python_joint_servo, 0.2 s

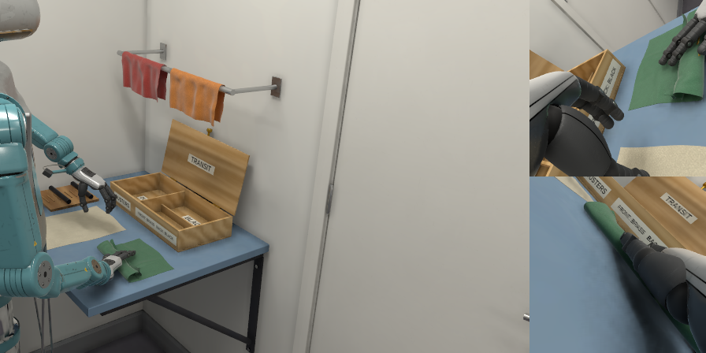R joints 5 13 -53 76 -27 -8 39, 339 32 756, 29 28 -91, 65 65 40, 30, tips 57 104 73, 27 143 97, 4 154 102. L joints 13 72 -54 114 38 -17 17, 350 274 889, 11 -9 -99, -77 62 -14, 62, tips 15 -9 124, 21 -85 126, 4 -86 125. Torso joints 425. Base. Camera -52 -1382 1675, 49 80 -36, 87 -49 9
right.servo_j([0.084, 0.225, -0.933, 1.324, -0.476, -0.135, 0.685])
right.gripper.move(0.030)
right.move_thumb(0.057, 0.104, 0.073)
right.move_index(0.027, 0.143, 0.097)
right.move_middle(0.004, 0.154, 0.102)
left.servo_j([0.227, 1.256, -0.948, 1.996, 0.658, -0.301, 0.301])
left.gripper.move(0.062)
left.move_thumb(0.015, -0.009, 0.124)
left.move_index(0.021, -0.085, 0.126)
left.move_middle(0.004, -0.086, 0.125)
torso.move(0.425)
base.move(0.000, 0.000, 0.000)

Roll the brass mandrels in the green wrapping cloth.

right.servo_j([0.109, 0.217, -0.943, 1.300, -0.463, -0.142, 0.688])
right.gripper.move(0.029)
right.move_thumb(0.055, 0.104, 0.074)
right.move_middle(0.004, 0.153, 0.103)
left.servo_j([0.229, 1.255, -0.950, 1.995, 0.661, -0.300, 0.299])
left.move_thumb(0.015, -0.008, 0.124)
left.move_index(0.021, -0.086, 0.126)
base.move(0.000, 0.000, -0.001)
